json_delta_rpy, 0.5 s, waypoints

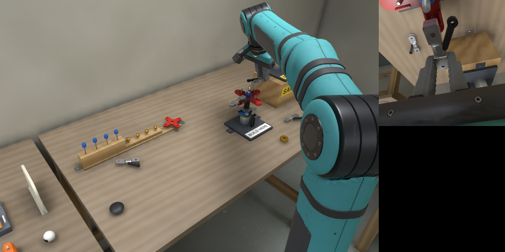R 544 -449 1029, 0 -38 -93, 100 -2 1, 17. Camera 0 378 1499, 60 -54 -59, -66 -76 2

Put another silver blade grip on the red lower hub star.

{"arm": {"position": {"x": -0.1, "y": -2.4, "z": -12.9}, "rotation": {"roll": 0.0, "pitch": 0.1, "yaw": -0.4}, "grip": 0.00}}
